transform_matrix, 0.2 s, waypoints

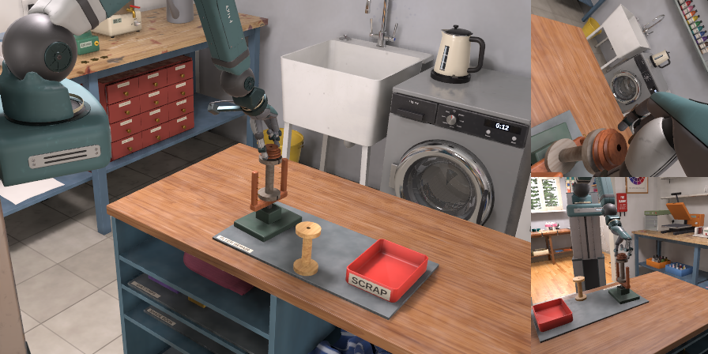R 611 181 226, 16 -21 -96, 79 61 0, 43, tips 15 7 124, 15 87 125, 6 43 74. Camera -129 -1059 867, 45 77 -45, 87 -49 3
matrix: -0.588 0.792 0.162 0.611 0.764 0.610 -0.210 0.181 -0.265 0.000 -0.964 0.226; gripper: 0.043; thumb: 0.015 0.007 0.124; index: 0.015 0.087 0.125; middle: 0.006 0.043 0.074

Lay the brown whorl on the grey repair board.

matrix: -0.648 0.718 0.253 0.609 0.672 0.696 -0.254 0.181 -0.358 0.005 -0.934 0.228; index: 0.015 0.086 0.125
